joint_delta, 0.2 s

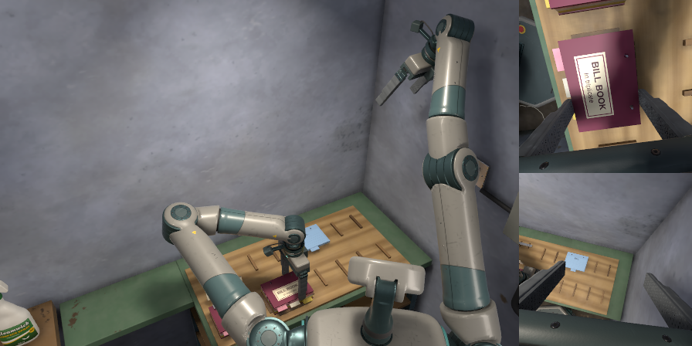R joints 146 -12 128 25 70 108 146, 671 -111 650, 39 34 -86, 59 -80 -4, 128. L joints 108 44 -108 133 -85 78 26, 447 191 59, 1 0 -100, 87 50 1, 104. Torso joints 631. Base. Camera -530 170 1289, 79 9 -61, 8 -100 -5

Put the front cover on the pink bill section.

R500500500501500500499500 L495500498502493498503490 B500500500
